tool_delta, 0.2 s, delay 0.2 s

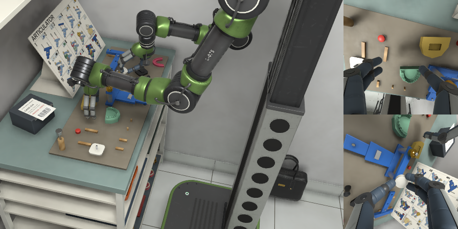R -112 941 1263, -58 82 -3, -76 -55 -35, 20, tips 0 -19 145, 12 18 146, -12 18 146. L -218 994 1084, 0 100 0, 8 0 100, 78, tips 0 48 146, 12 -48 147, -12 -47 147. Base. Camera 1947, 5 68 73, 100 -8 0

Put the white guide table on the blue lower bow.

R554443515539537412485t500506498i500494498m500495498 L500500500500500500501t500500500i500500500m500500500 B500500500
